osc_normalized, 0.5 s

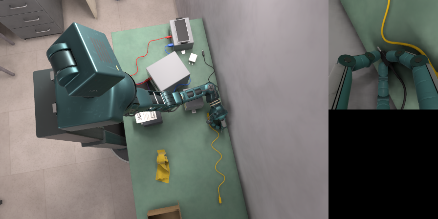R 539 -115 17, 19 -65 -74, -19 71 -68, 13, tips 0 -15 152, 13 7 151, -13 7 151. Base. Camera 196 -203 1253, 3 19 -98, 99 -17 0

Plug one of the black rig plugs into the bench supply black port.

[0.001, 0.003, 0.003, 0.000, 0.000, 0.000, 0.45, 0.000, 0.143, -0.099, -0.199, -0.119, -0.260, 0.198, -0.110, -0.254, 0.000, 0.000, 0.000]
